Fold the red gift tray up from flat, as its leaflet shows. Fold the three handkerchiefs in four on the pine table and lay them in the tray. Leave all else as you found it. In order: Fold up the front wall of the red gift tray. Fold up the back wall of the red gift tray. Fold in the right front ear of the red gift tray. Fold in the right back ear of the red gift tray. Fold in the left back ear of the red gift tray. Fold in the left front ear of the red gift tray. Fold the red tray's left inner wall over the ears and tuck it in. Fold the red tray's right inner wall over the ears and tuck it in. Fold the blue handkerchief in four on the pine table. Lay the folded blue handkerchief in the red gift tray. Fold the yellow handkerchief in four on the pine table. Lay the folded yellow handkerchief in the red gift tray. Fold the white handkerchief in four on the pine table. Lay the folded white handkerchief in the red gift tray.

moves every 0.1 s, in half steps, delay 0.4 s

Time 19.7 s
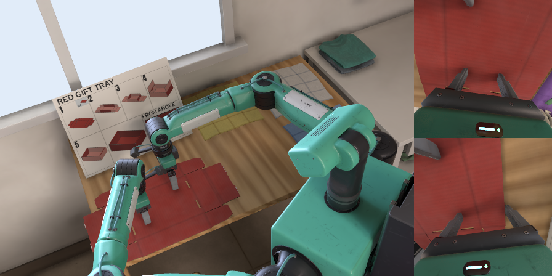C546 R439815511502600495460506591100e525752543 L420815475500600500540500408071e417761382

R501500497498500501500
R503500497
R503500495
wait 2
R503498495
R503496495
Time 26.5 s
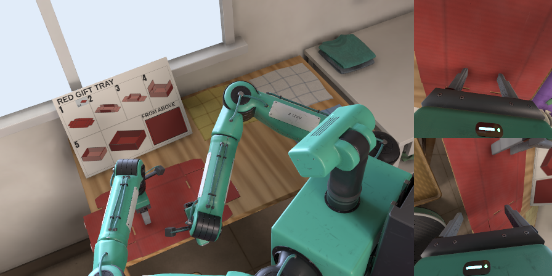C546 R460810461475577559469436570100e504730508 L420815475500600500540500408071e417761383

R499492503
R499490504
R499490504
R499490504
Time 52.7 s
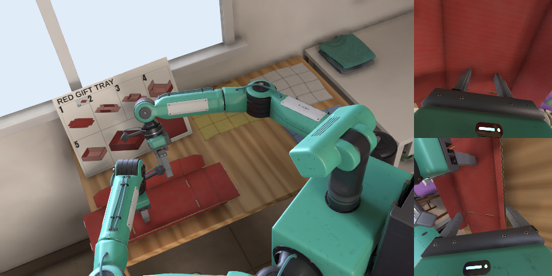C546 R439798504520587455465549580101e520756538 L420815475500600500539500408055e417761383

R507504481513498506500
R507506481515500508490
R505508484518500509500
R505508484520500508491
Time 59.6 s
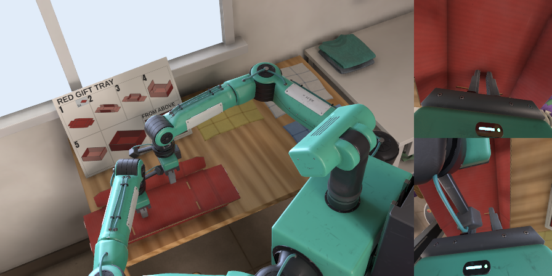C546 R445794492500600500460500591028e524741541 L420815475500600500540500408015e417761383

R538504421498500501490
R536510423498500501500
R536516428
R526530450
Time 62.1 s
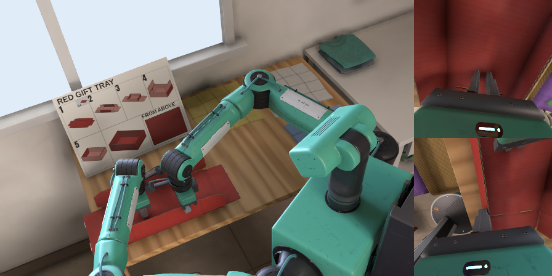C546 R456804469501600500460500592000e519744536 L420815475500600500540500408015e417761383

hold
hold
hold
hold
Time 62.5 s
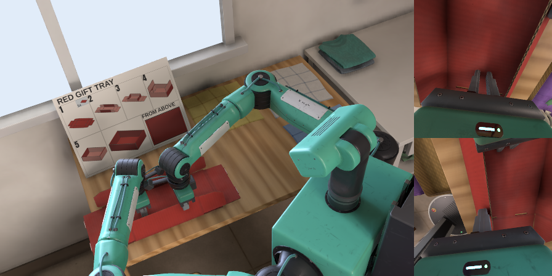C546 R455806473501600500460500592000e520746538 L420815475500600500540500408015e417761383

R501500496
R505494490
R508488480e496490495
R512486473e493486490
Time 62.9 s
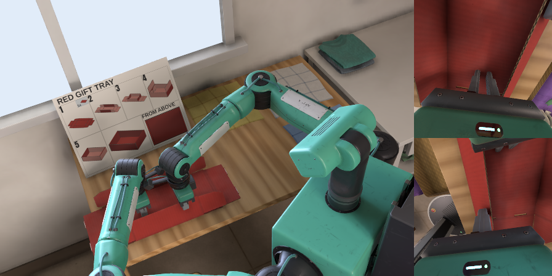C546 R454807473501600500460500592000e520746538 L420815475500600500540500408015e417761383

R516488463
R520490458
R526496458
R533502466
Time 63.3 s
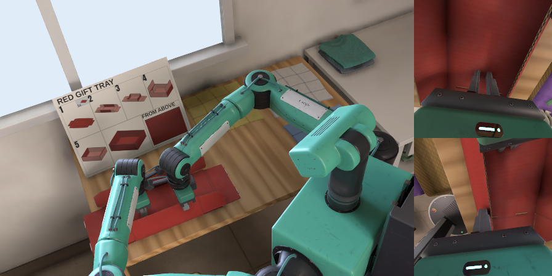C546 R455805471501600500460500592000e520745537 L420815475500600500540500408015e417761383

R542506480
R547510495
R549514507
R549514514e526502527
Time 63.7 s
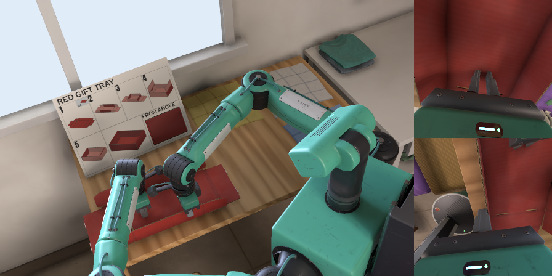C546 R460803463501600501460500592000e518743534 L420815475500600500540500408015e417761383

R547514516e529504531
R545514517e528506529
R539512517e524506524
R531510513e521502520
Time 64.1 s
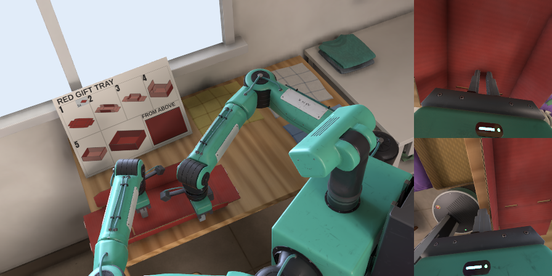C546 R469805461500600500460500592000e520744538 L420815475500600500540500408015e417761383

R524508509e515504514
R519506507
hold
hold
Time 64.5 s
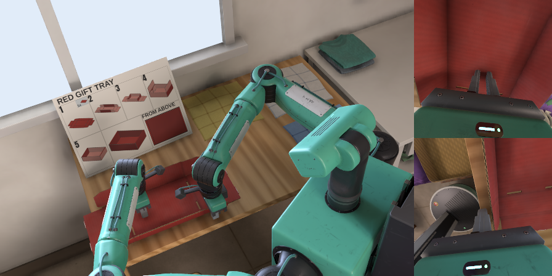C546 R479808465500600500460500592000e526744543 L420815475500600500540500408015e417761383

R500500500
hold
R501500502
R502502506
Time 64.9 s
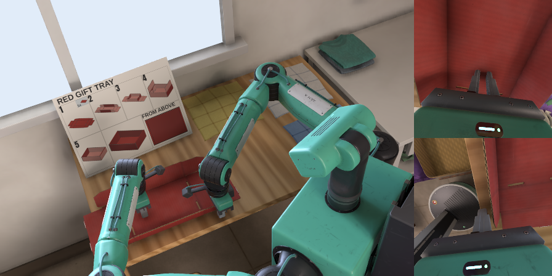C546 R483810466500600500460500592000e528745546 L420815475500600500540500408015e417761383

R502504514
R502504520
R502506527499500503500
R499506536
R493502542
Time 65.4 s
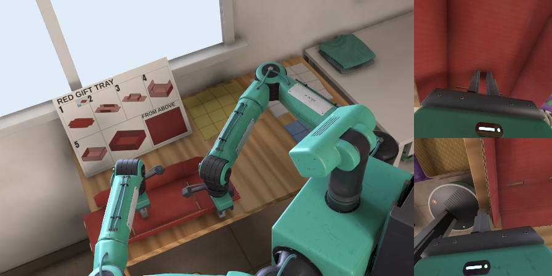C546 R483810467501600500460500591000e529745546 L420815475500600500540500408015e417761383

R484500541
R477500539
R473500534
R467500529
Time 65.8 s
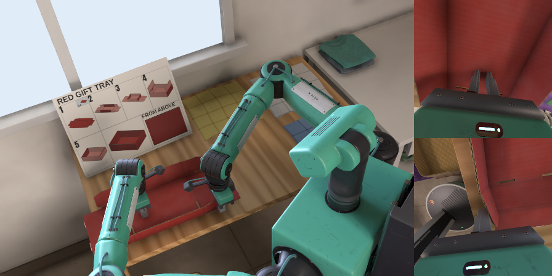C546 R483811474500600500460500591000e533746550 L420815475500600500540500408015e417761383

R463500522
R459500515e484498488
R456500508
R456498500
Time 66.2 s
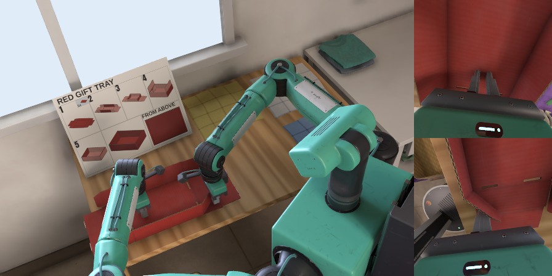C546 R478811481500600500459500591000e537747552 L420815475500600500540500408015e417761383

R457500491
R461500483
R469500481
R475500481
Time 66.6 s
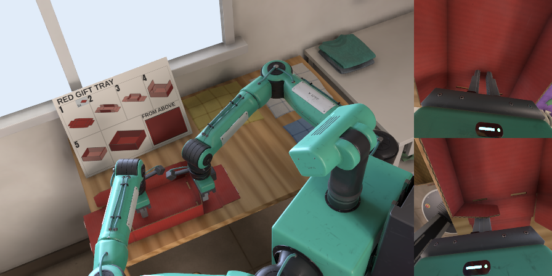C546 R468811484500600500460500591000e534747550 L420815475500600500540500408015e417761383

R482500485
R488500489
R494500494
hold
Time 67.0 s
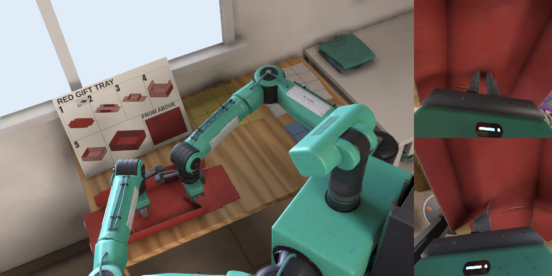C546 R460811481500600500460500591000e528748545 L420815475500600500540500408015e417761383

hold
hold
R496500495
R492498488
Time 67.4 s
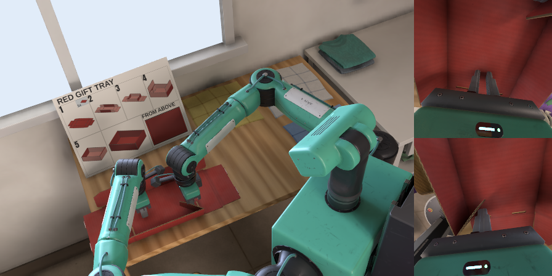C546 R458811479500600500460500591000e525748543 L420815475500600500540500408015e417761383

R491498484
R493500485
R496500487
R496500489e490492489
Re496494495
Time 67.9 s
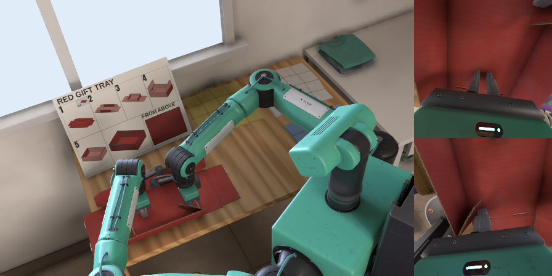C546 R457811477500600500460500591000e524748542 L420815475500600500540500408015e417761383

R499498498
R500498500500500500500
hold
hold
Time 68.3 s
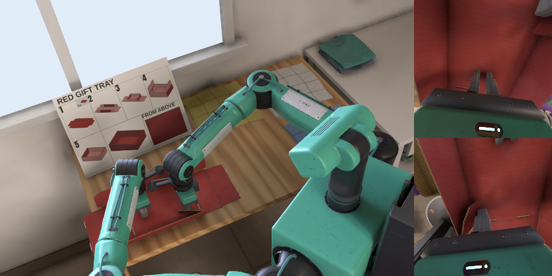C546 R456812474500600500460500591000e522747539 L420815475500600500540500408015e417761383

R503500501
R505498509
R510496518
R517494528
R524492534
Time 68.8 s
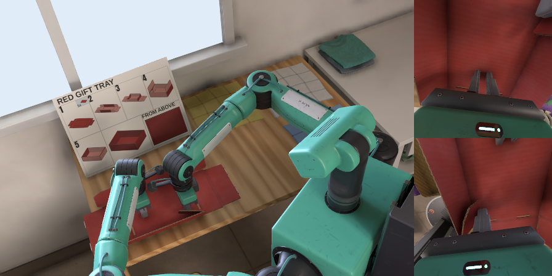C546 R456811474500600500460500591000e521747539 L420815475500600500540500408015e417762383

R535484537
R542476539
R533466544
R520460548e538476526
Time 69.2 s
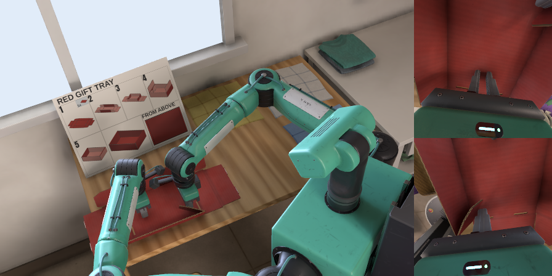C546 R458811478500600500460500591000e524747542 L420815475500600500540500408015e417762383

R510456549
R504458551
R499466555
R492472559
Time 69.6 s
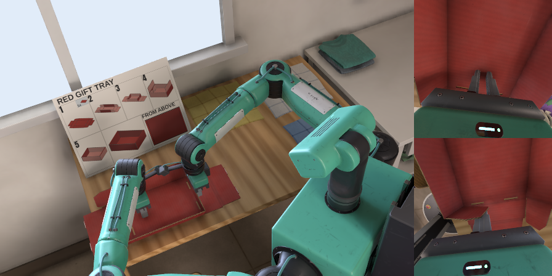C546 R465805487499600500460500591000e533745549 L420815475500600500540500408015e417762383

R487480563
R483488564
R480494563
R478500562e505500503
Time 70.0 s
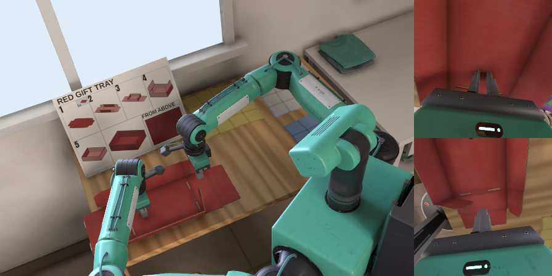C546 R466797498500600500460500591000e541740554 L420815475500600500540500408015e417761383

R478510562
R479518557
R484538543
R492552526
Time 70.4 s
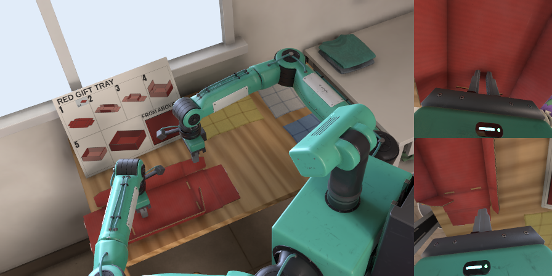C546 R463794512500600500460500591000e544740556 L420815475500600500540500408015e417761383

R497554511
R499546504
R500536500
R500524500e497506499
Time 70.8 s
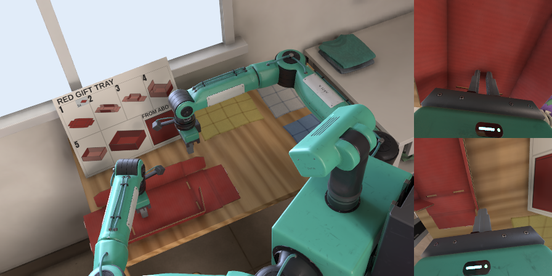C546 R458798524500600500460500591000e545743557 L420815475500600500540500408015e417761382

R499512498
hold
hold
hold
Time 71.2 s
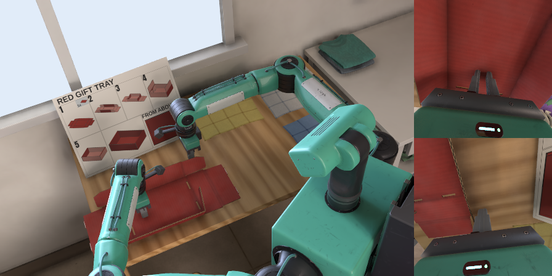C546 R458808526500600500460500591000e545749557 L420815475500600500540500408015e417761382

hold
R506502500
R514504498500502500510
R519508494500502500507
R524508490500502500516
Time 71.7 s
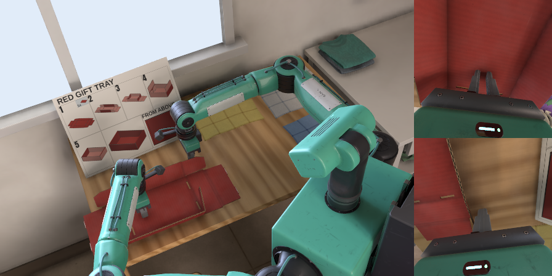C546 R458810525500600500460500591000e545748557 L420815475500600500540500408015e417762382

R529508486500504500500
R529508480499502498538
R515506474
R497502470500500500518
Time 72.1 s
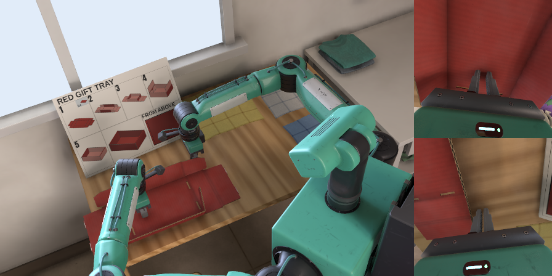C546 R461811525500600500461500592004e547749558 L420815475500600500540500408015e417762382

R481500466
R473500467500500500511
R467498471
R466498471500500500508e461494477
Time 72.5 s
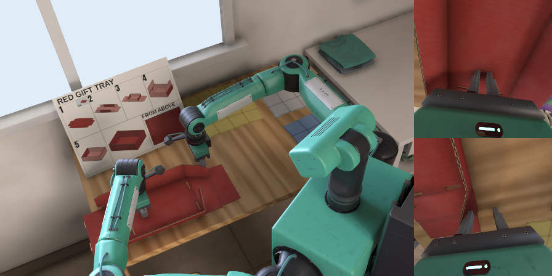C546 R465813520500600500462500592055e549749559 L420815475500600500540500408015e417762382

R466500473
R465500476500500500492
R464500478
R460500481500502500477
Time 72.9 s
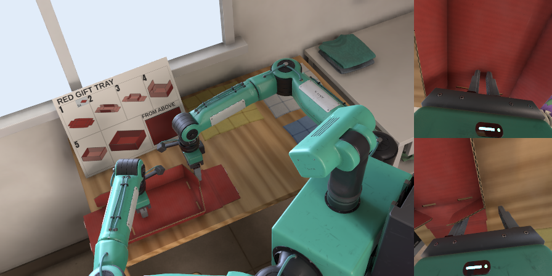C546 R459813513500600500462500592079e542750556 L420815475500600500540500408015e417762383

R461500483
R467500488501500502481
R475500493
R480500498500500500490
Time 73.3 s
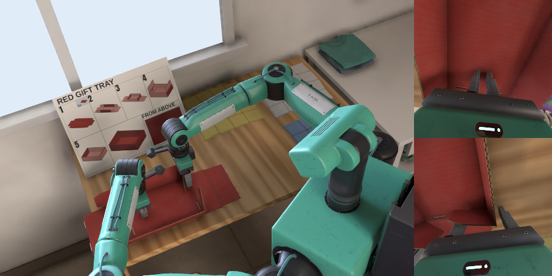C546 R451813508501600500462501592061e534750551 L420815475500600500540500408015e417761383

R484500501500500500492
R488500502
hold
hold
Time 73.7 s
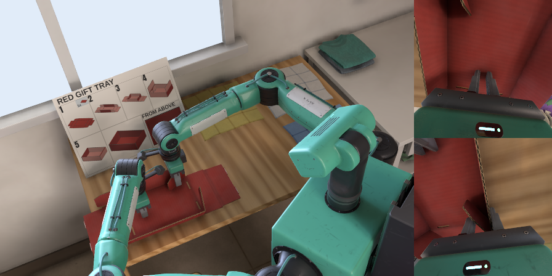C546 R445813506500600500462500593024e528750546 L420815475500600500540500408015e417761383

hold
hold
hold
hold
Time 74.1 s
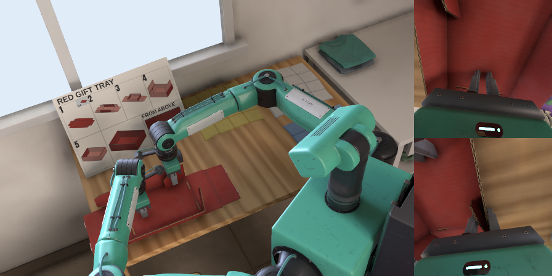C546 R442813506500600500462500593022e527751544 L420815475500600500540500408015e417761383

hold
R497498503500500500492
R495498504
R496500501501500502500
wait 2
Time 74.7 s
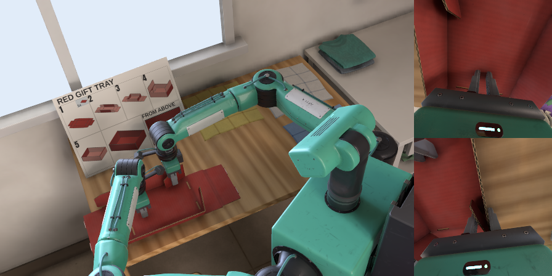C546 R442813506500600500462500593024e527751544 L420815475500600500540500408015e417761382

R506498498500500500510
R510498497500500500525
R515496495
R520494496500500500524
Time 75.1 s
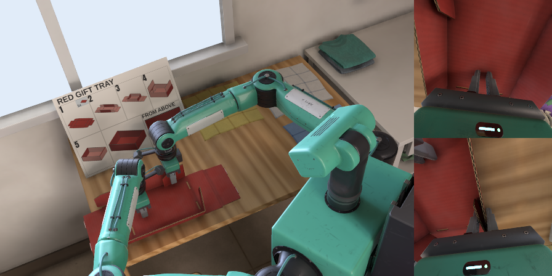C546 R442812507500600500462500593016e526751544 L420815475500600500540500408015e417761383

R524490503
R528484508500500500517e519484515
R533470510
R535456510499500498494
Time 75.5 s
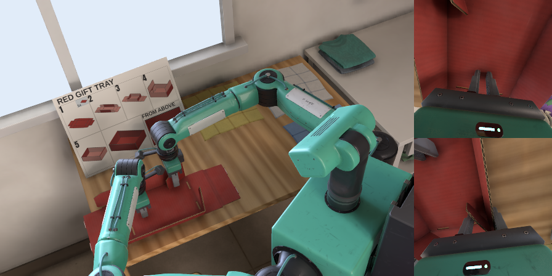C546 R444812506500600500462500593042e528750545 L420815475500600500540500408015e417761383

R523442507
R508438498500500500491
R496446474500500500500
R491462452499500498496
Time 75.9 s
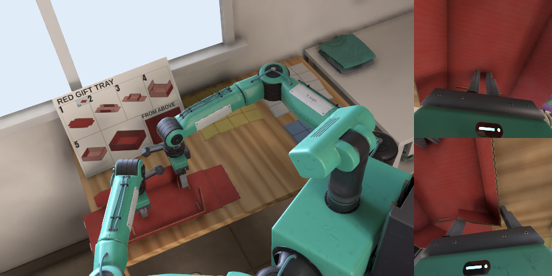C546 R450808507499600500462500593080e532747549 L420815475500600500540500408015e417762383

R487480441e466482471
R486496435500500500497
R488514437
R491532446
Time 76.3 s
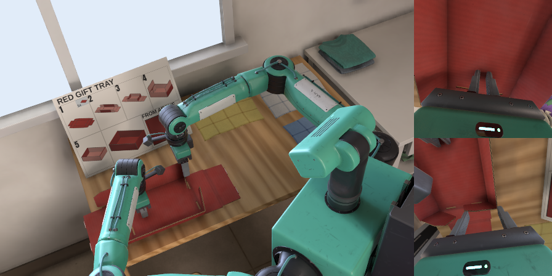C546 R452796506500600500462500593067e534742550 L420815475500600500540500408015e417762382

R495550466
R499560484
R501558496
R500548500
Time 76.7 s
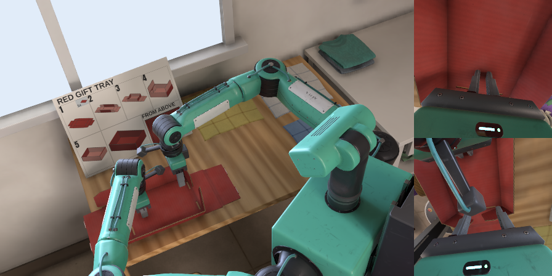C546 R450795492500600500462500593060e527740543 L420815475500600500540500408015e417761383

R502536499
R502526499e497512499
Re500504500
R500502500
